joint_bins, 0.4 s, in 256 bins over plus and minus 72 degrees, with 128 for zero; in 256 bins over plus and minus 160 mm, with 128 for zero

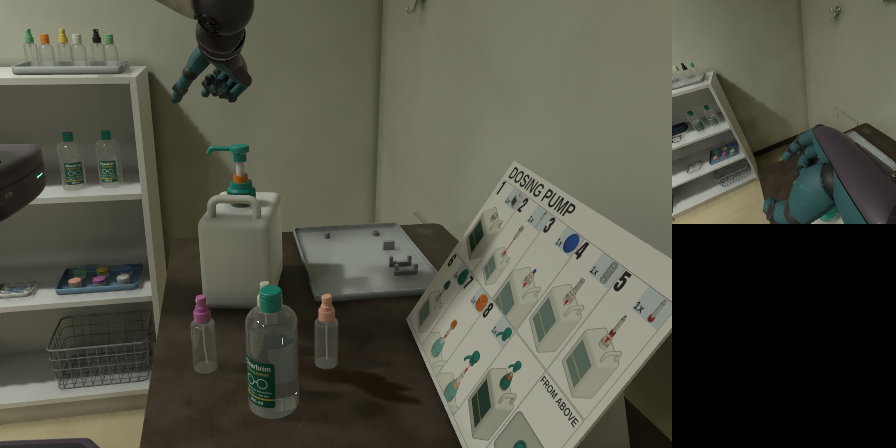R joints 43 34 33 87 33 89 -62, 446 10 347, -60 39 -70, 54 84 1, 34, tips 15 13 124, 15 81 126, 6 44 74, -10 40 66, -21 39 59. Torso joints 674. Base. Camera 597 -959 475, 7 94 -34, 100 -8 1

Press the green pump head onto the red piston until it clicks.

done
